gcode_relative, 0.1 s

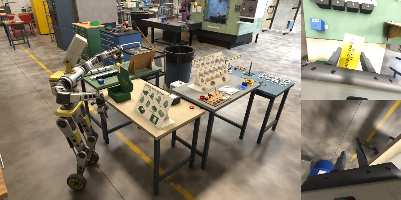R 398 -221 178, 17 0 -98, 0 100 0, 32. L 227 792 282, -16 20 -97, 77 63 0, 57. Base. Camera 950 -1570 1120, -12 87 -48, 99 14 0

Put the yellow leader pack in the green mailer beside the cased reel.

T2 G91 G1 X0.0 Y0.0 Z0.0 A0.0 B0.0 C0.0 S53.0
M100 (base) 0.9 -0.1 0.0
